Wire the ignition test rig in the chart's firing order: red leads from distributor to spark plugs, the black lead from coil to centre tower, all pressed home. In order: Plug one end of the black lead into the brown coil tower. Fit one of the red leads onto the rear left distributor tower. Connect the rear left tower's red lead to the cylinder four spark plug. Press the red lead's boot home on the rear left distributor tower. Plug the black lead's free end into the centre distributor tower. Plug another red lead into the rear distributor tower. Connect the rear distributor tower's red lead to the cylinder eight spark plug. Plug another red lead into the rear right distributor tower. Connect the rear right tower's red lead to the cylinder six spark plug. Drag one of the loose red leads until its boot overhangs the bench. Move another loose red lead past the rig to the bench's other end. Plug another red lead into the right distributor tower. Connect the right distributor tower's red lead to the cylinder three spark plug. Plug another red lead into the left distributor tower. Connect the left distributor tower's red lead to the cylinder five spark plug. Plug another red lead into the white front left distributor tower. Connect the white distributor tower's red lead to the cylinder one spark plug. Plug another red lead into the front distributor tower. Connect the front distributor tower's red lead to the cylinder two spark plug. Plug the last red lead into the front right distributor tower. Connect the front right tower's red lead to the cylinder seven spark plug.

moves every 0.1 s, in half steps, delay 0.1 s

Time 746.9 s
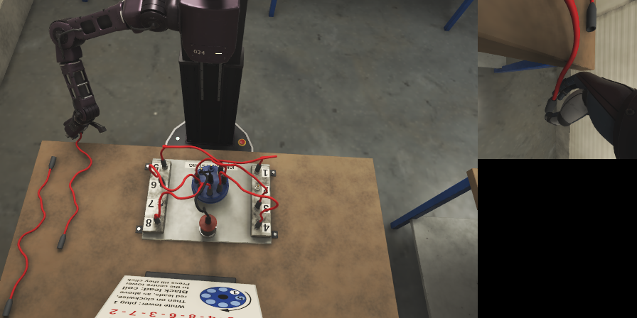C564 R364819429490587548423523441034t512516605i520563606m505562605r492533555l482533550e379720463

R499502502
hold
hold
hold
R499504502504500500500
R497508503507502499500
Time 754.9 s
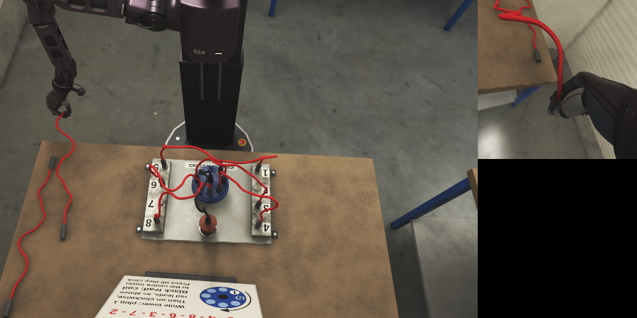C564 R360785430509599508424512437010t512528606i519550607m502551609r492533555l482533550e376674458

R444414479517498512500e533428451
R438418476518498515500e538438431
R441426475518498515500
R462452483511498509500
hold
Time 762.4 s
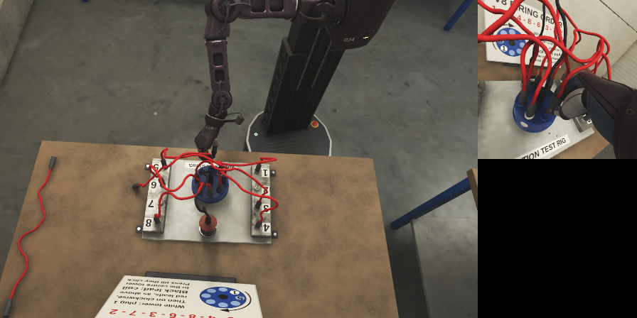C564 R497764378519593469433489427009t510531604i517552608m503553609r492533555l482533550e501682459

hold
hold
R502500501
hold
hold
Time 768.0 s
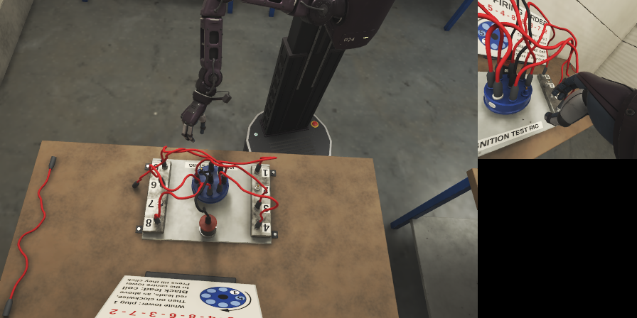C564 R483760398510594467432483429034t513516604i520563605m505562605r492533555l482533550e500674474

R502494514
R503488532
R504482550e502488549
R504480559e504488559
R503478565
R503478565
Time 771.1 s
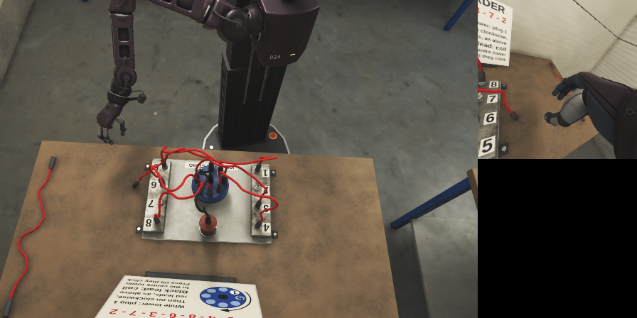C564 R418755389511594468432483428034t513516604i520563605m505562605r492533555l482533550e436668465

B501488500
hold
hold
hold
hold
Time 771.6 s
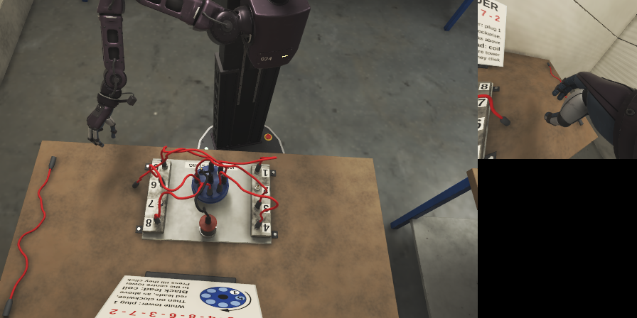C564 R413754387511594468433483428034t513516604i520563605m505562605r492533555l482533550e430668463

hold
R501500542507490503500
R505498586516478507500
R508502609520470509500
R509516601523468508500
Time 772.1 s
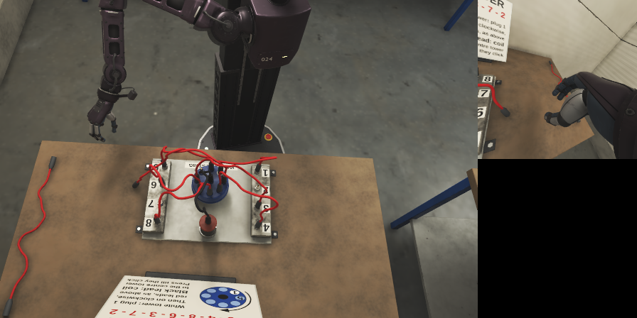C564 R413755397510596475440486421034t513516604i520563605m505562605r492533555l482533550e433666473

R508546565523466508500
R507570523521466507500
R509576475519464506500
R507568446519466506500
R506552428518464508500
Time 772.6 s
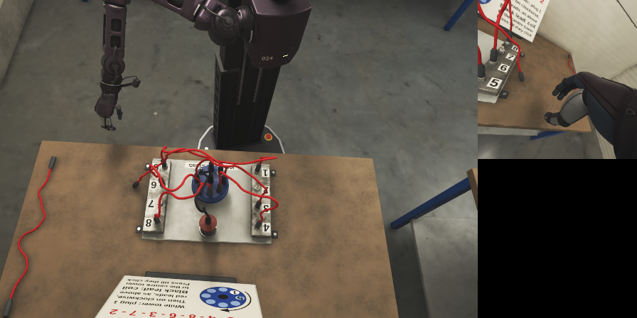C564 R414768406508599494467497406034t513516604i520563605m505562605r492533555l482533550e430675469

R507540417516464507500
R505530412516464507500
R503524411515464507500
R504520409514462504500e497546420
R504518408512462503500
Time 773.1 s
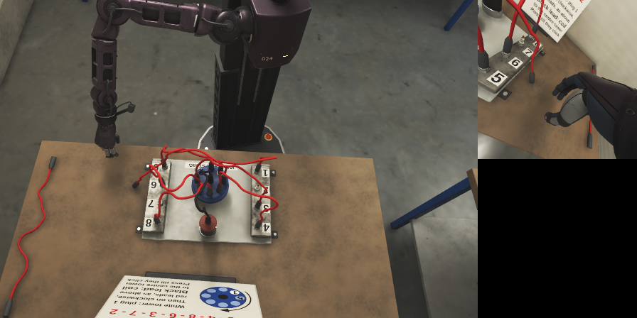C564 R414777389503600509494509401034t513516604i520563605m505562605r492533555l482533550e427680448

R504518403509462504500
R506522404509462504500
R513534407507462503500
R521548420508462501500
R531558455506468501500
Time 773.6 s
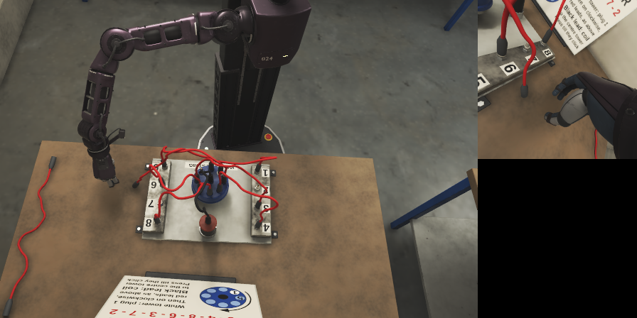C564 R415783366496598518527518405034t513516604i520563605m505562605r492533555l482533550e429696428

R535558491504474502500
R526540512501484503500
R515520511500492500500
R506506505500498500500
R502504501
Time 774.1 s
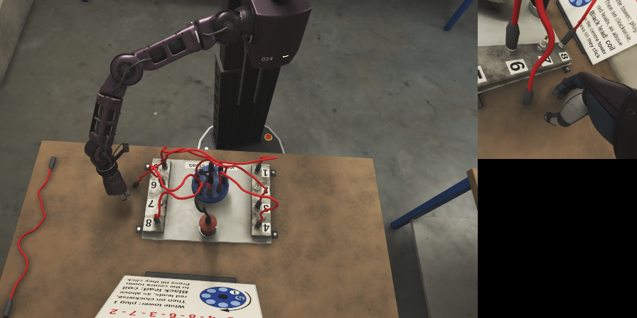C564 R421794361492598520544521413034t513516604i520563605m505562605r492533555l482533550e434706419

hold
hold
hold
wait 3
R502496501
hold
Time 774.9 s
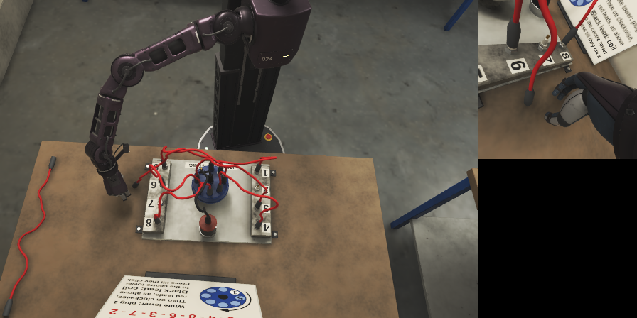C564 R421795361492598520544521413034t513516604i520563605m505562605r492533555l482533550e434706419

hold
hold
R524516515507502499500
R541530530512502499500
R547532532510502498500
R536522527505502498500
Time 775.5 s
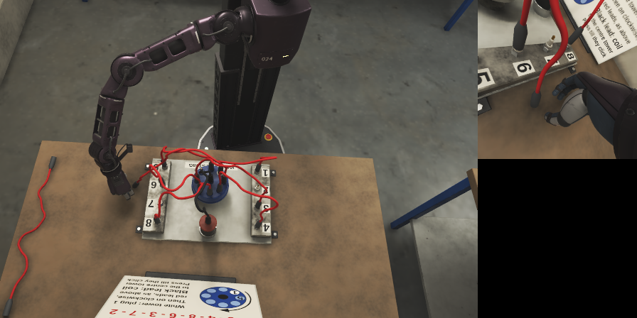C564 R425798364493597524544525414034t513516604i520563605m505562605r492533555l482533550e434706419

R523512517
R512504508
R506502501
hold
R503500499
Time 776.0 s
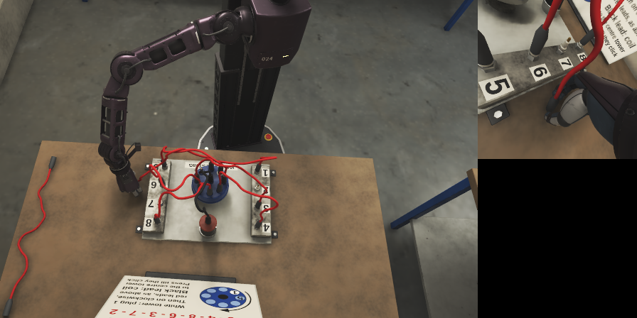C564 R429801368494596526543526414034t513516604i520563605m505562605r492533555l482533550e434706420

hold
hold
R504498500502500501500
hold
R506498501
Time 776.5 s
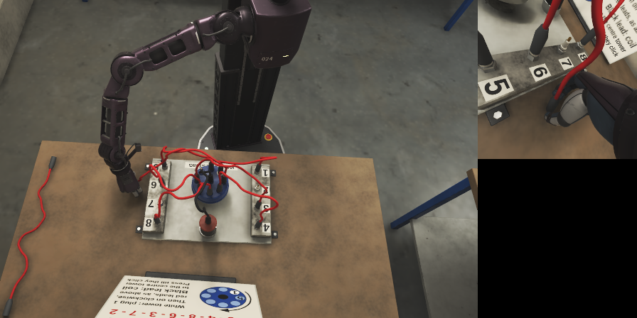C564 R430802368494596527543527414034t513516604i520563605m505562605r492533555l482533550e434706420

hold
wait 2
Rt501511501i498493501m498492502
Rt501517501
Rt501515500i499492501m498492501
Ri499492500m500489498
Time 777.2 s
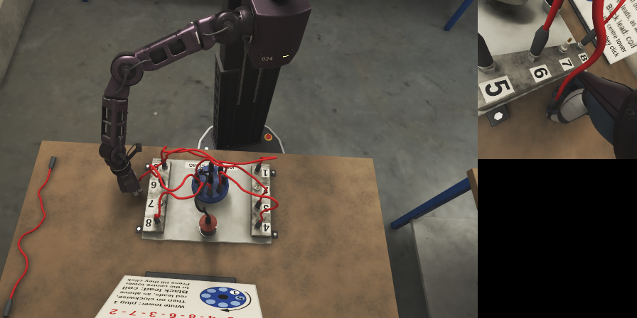C564 R430802368494596527543527414021t514524605i519558606m504557607r492533555l482533550e434706420

Rt500505499i500492500m500489498
Rt500508498i499492500m501489498
Rt499513496i499492499m501489497
Rt499519494i499489498m501488496
R502500501t499522492i499489497
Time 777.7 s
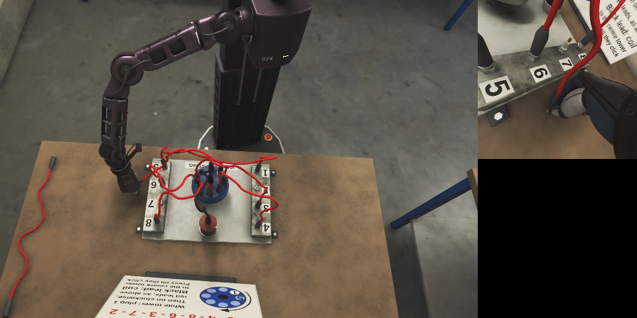C564 R430802368494596527543527414011t514527606i518552607m503550607r492533555l482533550e434706420

Rt498525490
Rt498527489
hold
hold
R497476501500502500500
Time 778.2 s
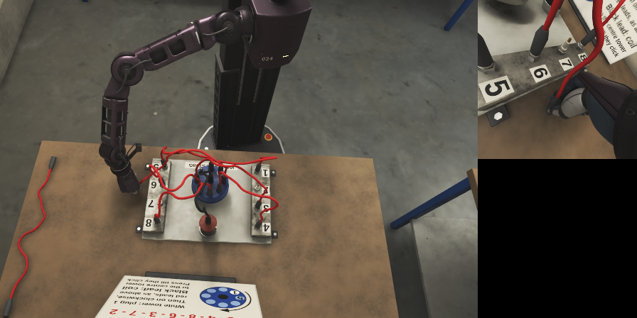C564 R430802368494596527543527414010t513528606i518551608m503550608r492533555l482533550e434706420

R490450502498504499500
R482428505492514494500
R482422510485522489500
R480424520482528487500
R482434531481528485500
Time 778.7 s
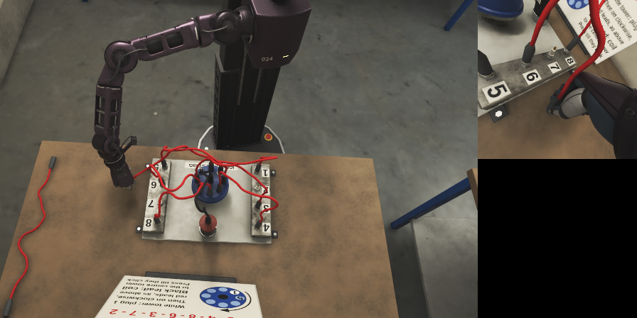C564 R426788369501598521535519408010t511529605i518552608m503551609r492533555l482533550e429695429

R485446544481528483500
R486454551482528481500e488464571
R488462556482526481500
R490468561481526478500
R489472568481526478500
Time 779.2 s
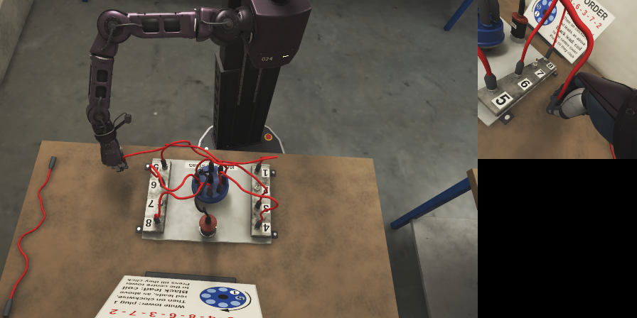C564 R423777378516599505515502401010t510529605i518552608m503551609r492533555l482533550e426687443

R488476571482524477500
R485484581480524476500
R483492580482522477500
R491498553490514484500
R497500521
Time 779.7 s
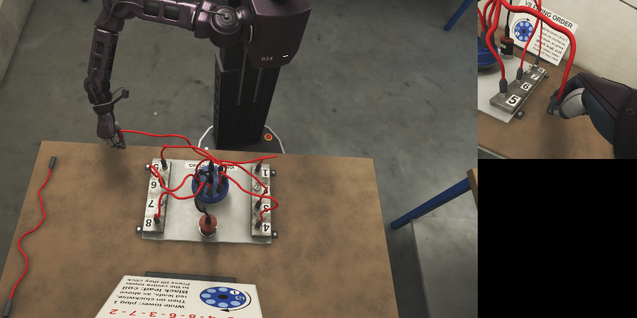C564 R419772398535592482491484402010t510529605i518552608m503551609r492533555l482533550e428690470

Re501510507
hold
R503498499500500500500
hold
hold
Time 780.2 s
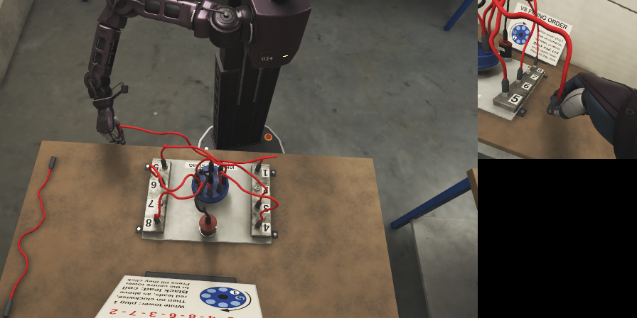C564 R419772399536591481490484402010t510529605i518552608m503551609r492533555l482533550e428691471

hold
hold
B500502500
B501507498
B502515496
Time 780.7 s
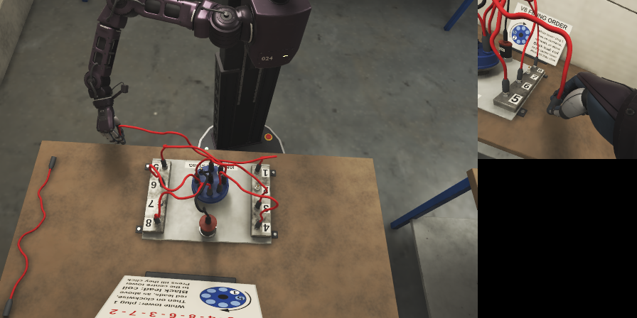C564 R419772399537591481490484402010t510529605i518551608m503551609r492533555l482533550e429691471

B503522494
B504530493
B505536491
B506543489
B507548488
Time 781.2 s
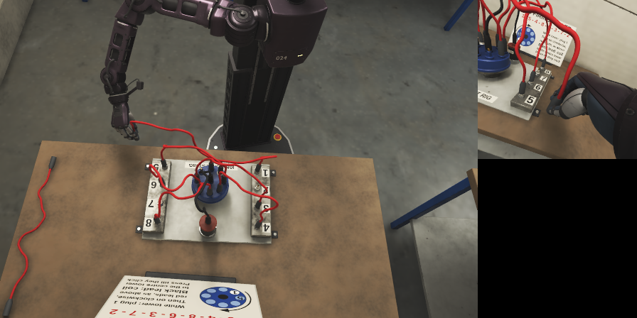C564 R432772404536591480488484402010t510529605i518551608m503551609r492533555l482533550e441691475

B508555486
B508559485
B509564484
B510566483
B510570482
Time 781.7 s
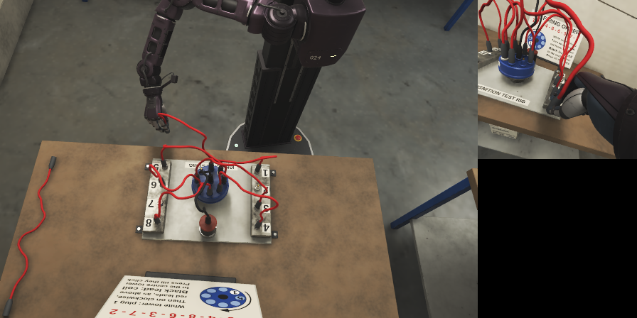C564 R462772414535591478482484403010t510529605i518551608m503551609r492533555l482533550e478691485

B510571482
B511572482
B511574481
B510572482
B510571482
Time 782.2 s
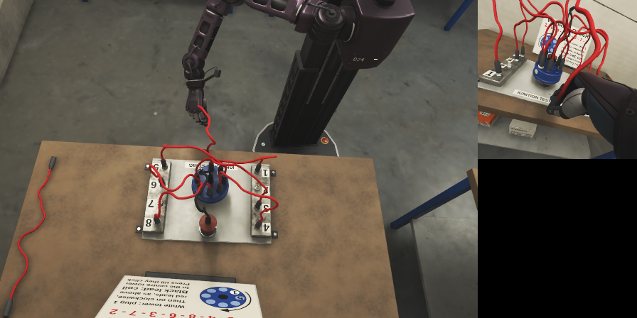C564 R493772422533591476476484404010t510529605i518551608m503551609r492533555l482533550e509691491

B511570482
B510567483
B509564484
B508560485
B508556486
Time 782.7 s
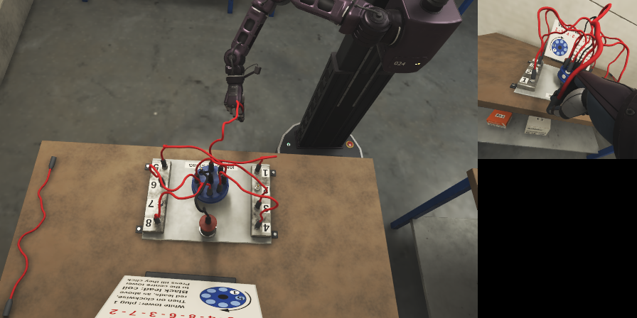C564 R528772429532591474469484406010t510529605i518552608m503551609r492533555l482533550e553691497

B507550487
B506544489
B505537490
B505531492
B504524494
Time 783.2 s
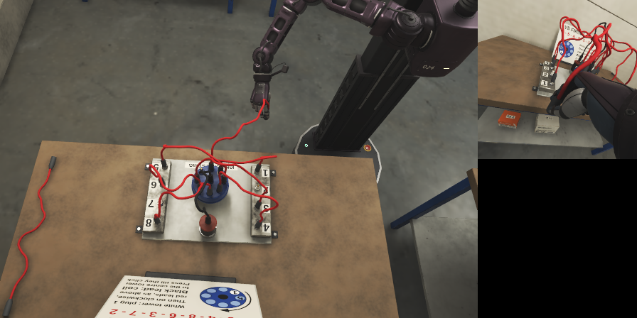C564 R547772432531591473466484407010t510529605i518551608m503551609r492533555l482533550e573691499

B502516496
B501508498
hold
hold
hold
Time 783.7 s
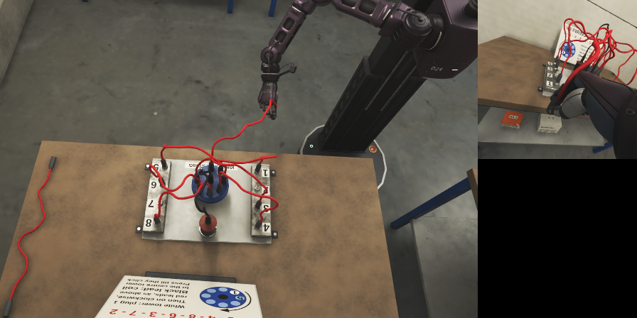C564 R552772432530591472465484408010t510529605i518552608m503551609r492533555l482533550e581691499

hold
hold
hold
hold
R509498471507512494500
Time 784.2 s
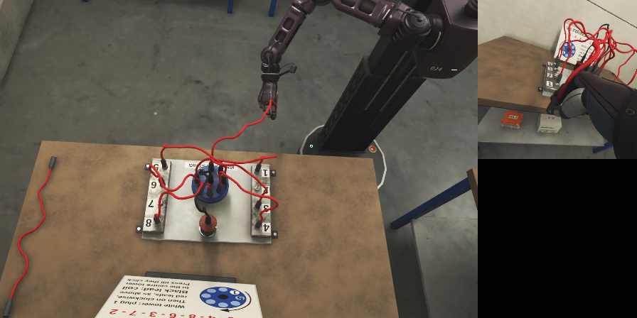C564 R553772432530591473465484408010t510529605i518552608m503551609r492533555l482533550e581691499

R517498444513526491500
R523498429518534489500
R522498433518534490500
R521500439516534490500
R518500445513536491500
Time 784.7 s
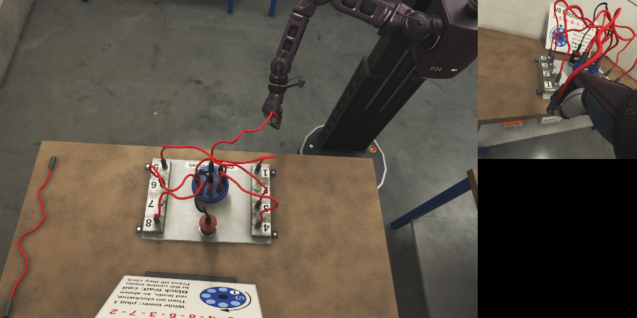C564 R557772418532592476441500419010t510529605i518552608m503551609r492533555l482533550e576684488

R518502447513536491500
R518502447512536492500
R519506449512538492500
R518508451511538494500
R518510451511538496500
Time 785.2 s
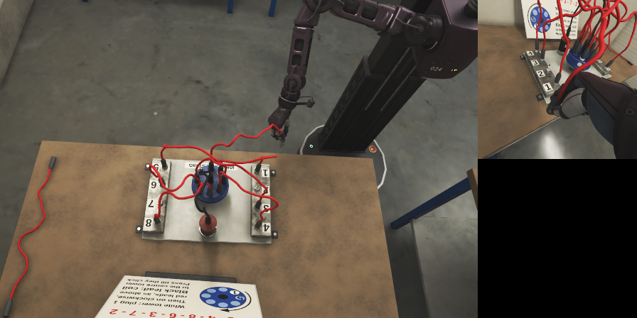C564 R560773406531592476421512440010t510529605i518552608m503551609r492533555l482533550e573681477

R519510454508538497500
R519512454508538497500
R519514454508538497500
R519518454507538499500
R519520454506540501500
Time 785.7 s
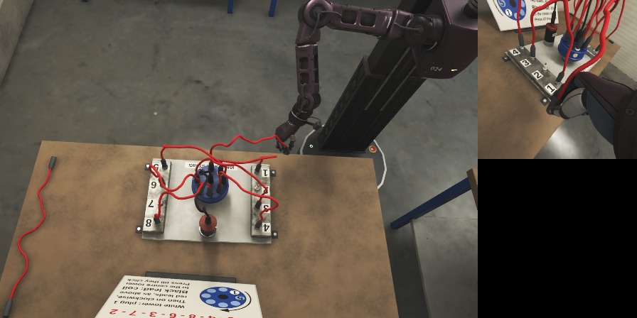C564 R564776395526593474406518470010t510529605i518552608m503551609r492533555l482533550e571687467

R519522454505540502500
R518524455505540502500
R519532458503538503500
R518540460502540505500
R515550467504540506500
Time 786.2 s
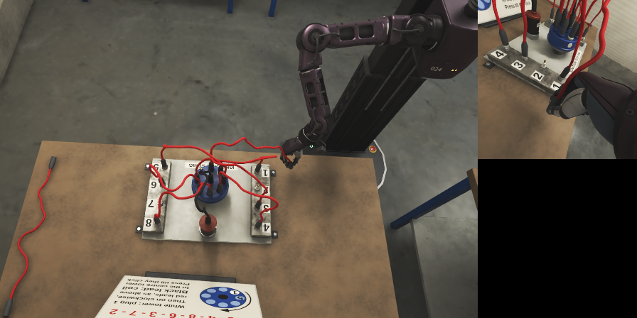C564 R568783384515594470402517504010t510529605i518552608m503551609r492533555l482533550e571699452

R513558477504536506500
R510566487502526505500
R506566496500514504500
R503546499499506502500
R502522501
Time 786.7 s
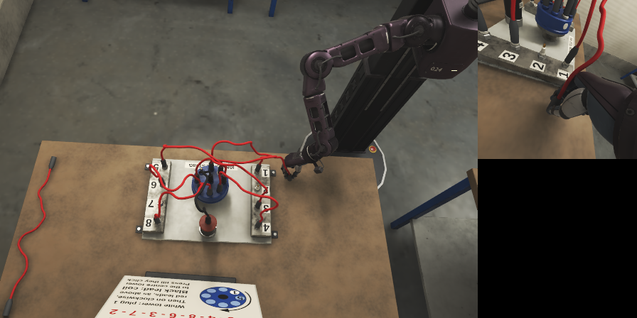C564 R570798380505595469405514527010t510529605i518552608m503551609r492533555l482533550e576712439

R502506501
R501502503
hold
R502500501
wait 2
R502500501t503492499i502505498m503505496
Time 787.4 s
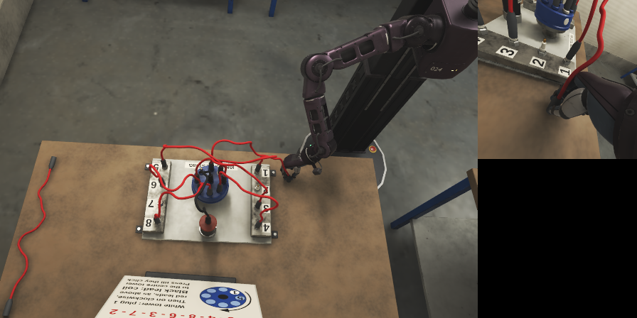C564 R570800380505595469405514527010t510529605i518552608m503551609r492533555l482533550e577714438

R502502501t504486499i503512497m504511495
Rt503485498i503514496m504513495
Rt501489499i502510497m501508499
Rt499498500i500501500m500501501
Rt499502501i499497502m499498502
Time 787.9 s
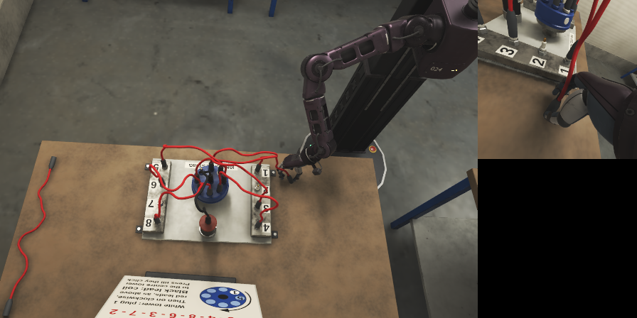C564 R570801380505595469405514527036t514515604i521564604m506563604r492533555l482533550e577715438

Ri499496502
Rm499499500
Rt499502500
Rm500499500
hold
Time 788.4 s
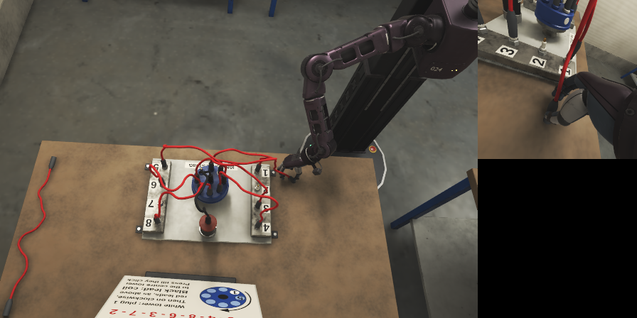C564 R570801380505595469405514527031t513517605i520561606m505561605r492533555l482533550e577715438

hold
hold
R502500501497498488500t500501500
R503502503494496475500
R500504504492496468500
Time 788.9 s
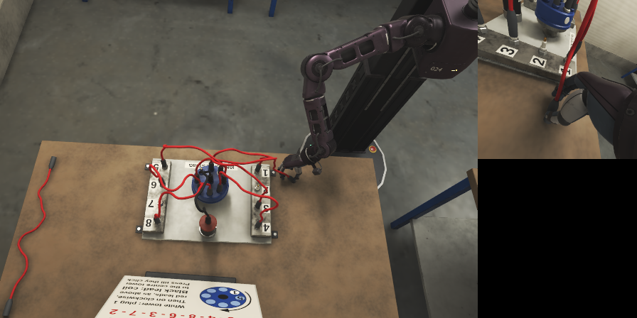C564 R570801380510594468405519526030t513518604i520561606m505560605r492533555l482533550e577713440

R502504505492496468500
R501502503492496468500t500499500
R503502503493496466500
R501502503493496466500
R502504501493496466500
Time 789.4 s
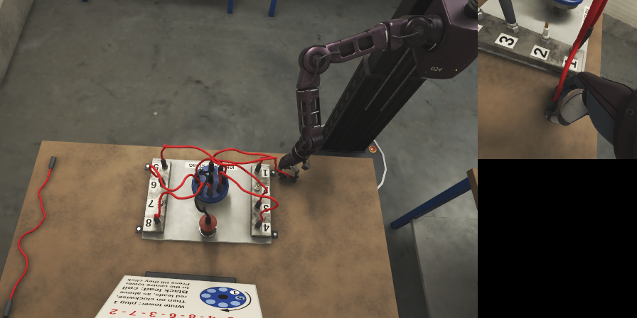C564 R571802380537586464414546522030t513518604i520561606m505560605r492533555l482533550e575710444

R502502496492496468500
R499500493493498473500
R501500494497498483500
R502500495
R505502498
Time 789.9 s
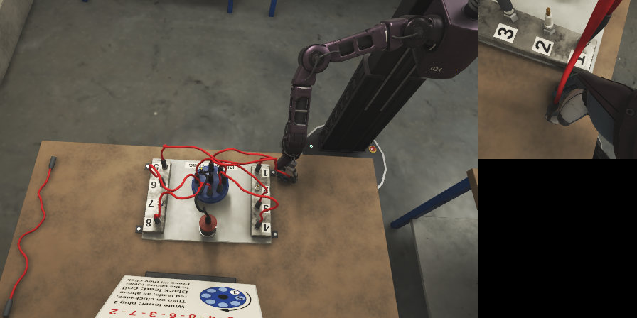C564 R571802379555574461425564517030t513518604i520561606m505560605r492533555l482533550e575711444

hold
hold
hold
R503500503
R503498503
hold
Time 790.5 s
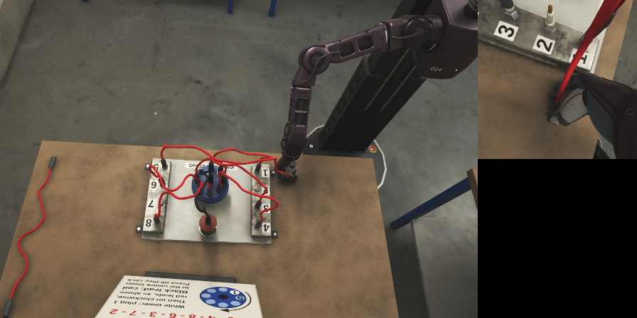C564 R571803379555574461426564517030t513518604i520561606m505560605r492533555l482533550e575711444

hold
hold
Rt501513500i498493501m498491501
Rt501515500m498492501
Rt501513500i498492500m498491500
Rt501513499i499491499m500491499
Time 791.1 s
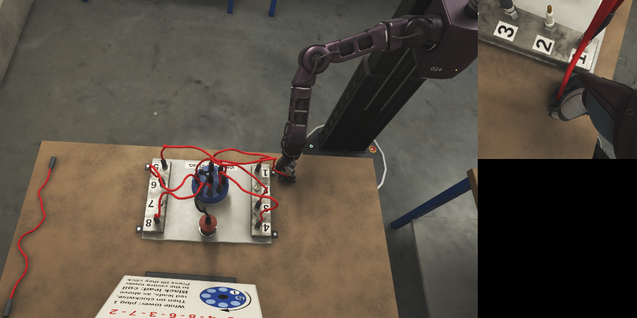C564 R571802379555574461425564517014t513527605i519555607m504554607r492533555l482533550e575711444

Rt501517496i499491499m500489498
Rt501522493m500489497
Rt500523491i499490498m501488496
R504500500t498521492i499488497
Rt497519492
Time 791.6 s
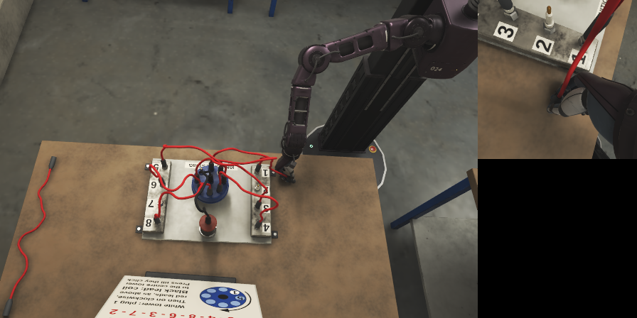C564 R571802379555574461425564517009t515530606i518553608m503552608r492533555l482533550e575711444

Rt496518493m501487495
hold
hold
hold
R503474499500498504500
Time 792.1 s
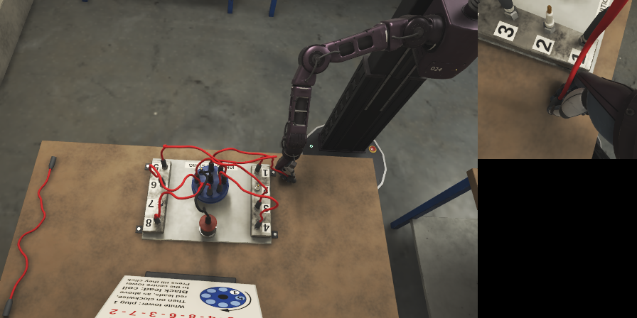C564 R571802379555574461425564517010t511528606i518550607m503552608r492533555l482533550e575711444

R503446499498496510500
R503424499494492519500
R503420499493486525500
R501422494492482532500
R498430486494482532500
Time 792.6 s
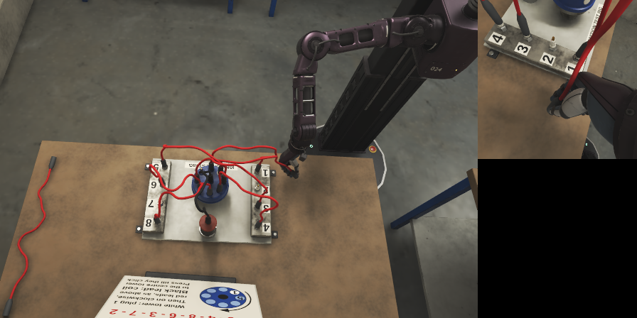C564 R571786379545581463414551508010t509529606i518550607m503552609r492533555l482533550e572701450

R494438475494484532500
R489446466496484533500
R483456459498484534500
R478464453498486534500
R468472450498486534500
